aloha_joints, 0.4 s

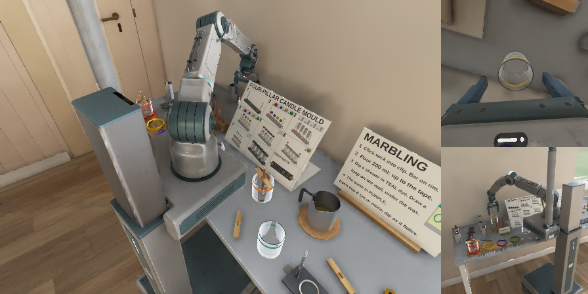R joints -38 62 -22 68 24 54 -1, 642 283 119, 0 -1 -100, -23 97 -1, 110. Torso joints 603. Base. Camera -290 -485 784, 52 55 -65, 71 -70 -2
[-0.662, 1.087, -0.393, 1.188, 0.422, 0.946, -0.015, 1.00, 0.603, 0.000, 0.000, 0.000]

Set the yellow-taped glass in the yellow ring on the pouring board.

[-0.651, 1.157, -0.373, 1.156, 0.429, 0.904, -0.011, 1.00, 0.603, 0.000, 0.000, 0.000]
